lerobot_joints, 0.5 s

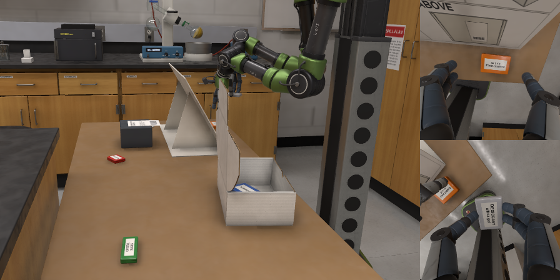R joints 26 -20 133 43 -109 104, 323 -261 131, 0 0 -100, -40 -92 0, 40, tips 0 -29 145, 12 28 146, -12 28 146. L joints -45 4 102 19 -69 141, 401 -132 82, 12 2 -99, 17 -99 0, 115, tips 0 67 146, 12 -65 147, -12 -65 147. Torso joints 638. Base. Camera 519 1568 464, -5 -96 -29, -100 4 3
{"right_j1.pos": 26.0, "right_j2.pos": -19.9, "right_j3.pos": 133.1, "right_j4.pos": 42.9, "right_j5.pos": -109.0, "right_j6.pos": 103.8, "right_grip.pos": 31, "right_thumb_x.pos": 0.0, "right_thumb_y.pos": -28.6, "right_thumb_z.pos": 145.0, "right_index_x.pos": 11.5, "right_index_y.pos": 28.3, "right_index_z.pos": 146.1, "right_middle_x.pos": -11.5, "right_middle_y.pos": 28.2, "right_middle_z.pos": 146.1, "left_j1.pos": -45.3, "left_j2.pos": 3.6, "left_j3.pos": 102.0, "left_j4.pos": 18.6, "left_j5.pos": -69.1, "left_j6.pos": 141.5, "left_grip.pos": 91, "left_thumb_x.pos": 0.0, "left_thumb_y.pos": 67.1, "left_thumb_z.pos": 145.8, "left_index_x.pos": 11.5, "left_index_y.pos": -64.8, "left_index_z.pos": 147.0, "left_middle_x.pos": -11.5, "left_middle_y.pos": -65.3, "left_middle_z.pos": 146.6, "t1.pos": 638.2, "forward.pos": 0.0, "left.pos": 0.0, "turn_left.pos": 0.0}

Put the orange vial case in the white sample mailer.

{"right_j1.pos": 26.1, "right_j2.pos": -19.8, "right_j3.pos": 133.1, "right_j4.pos": 42.9, "right_j5.pos": -109.0, "right_j6.pos": 103.8, "right_grip.pos": 20, "right_thumb_x.pos": 0.0, "right_thumb_y.pos": -14.4, "right_thumb_z.pos": 141.6, "right_index_x.pos": 11.5, "right_index_y.pos": 16.4, "right_index_z.pos": 143.1, "right_middle_x.pos": -11.5, "right_middle_y.pos": 16.0, "right_middle_z.pos": 143.1, "left_j1.pos": -46.1, "left_j2.pos": 6.0, "left_j3.pos": 98.2, "left_j4.pos": 19.1, "left_j5.pos": -68.4, "left_j6.pos": 141.2, "left_grip.pos": 92, "left_thumb_x.pos": 0.0, "left_thumb_y.pos": 67.1, "left_thumb_z.pos": 145.8, "left_index_x.pos": 11.5, "left_index_y.pos": -65.1, "left_index_z.pos": 146.9, "left_middle_x.pos": -11.5, "left_middle_y.pos": -65.4, "left_middle_z.pos": 146.5, "t1.pos": 638.2, "forward.pos": 0.0, "left.pos": -0.2, "turn_left.pos": 0.0}
